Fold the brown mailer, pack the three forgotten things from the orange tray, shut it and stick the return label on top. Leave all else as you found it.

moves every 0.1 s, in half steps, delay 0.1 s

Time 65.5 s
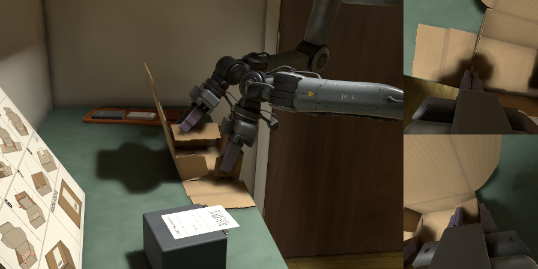C520 R485595527436574478478509597040e592551594 L514605480469595493477500597006e609549436

L497508499505498479500
L500506500504500488500
hold
hold
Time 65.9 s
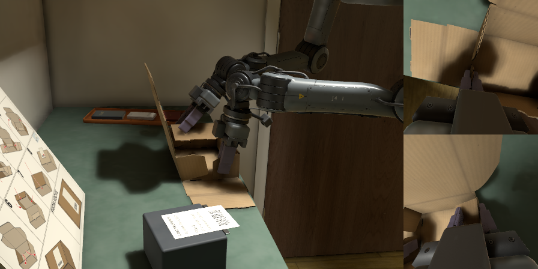C520 R485595527436574478478509597040e592551594 L513607480480598496478500597006e608552450

L502500499500500500526
hold
hold
hold
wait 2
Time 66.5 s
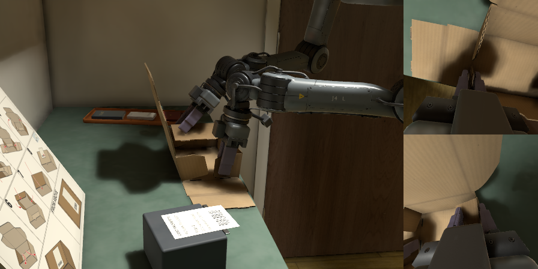C520 R485595527436574478478509597040e592551594 L513607480480598496478500597023e608552450

hold
hold
L497500499499500503500
L488498496497500517500
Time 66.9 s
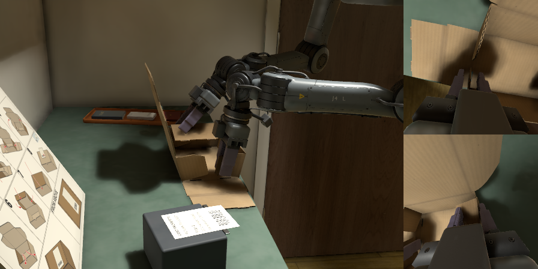C520 R485595527436574478478509597040e592551594 L513607480480598496478500597032e608552450

L479494495493500529500
L478494493494500533500
L478492496494502533497
L481492496494502533500
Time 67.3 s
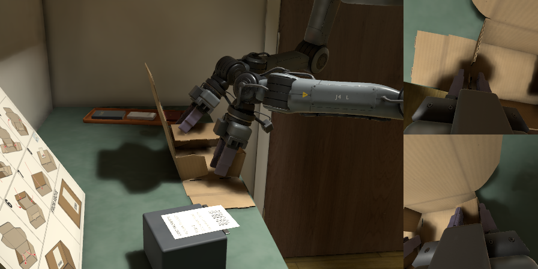C520 R485595527436574478478509597040e592551594 L509606479463592492478500597032e606549434

L481494496494502533500
L481494494494502533500e433448441
L484494494494502531500
L491496494495500518500
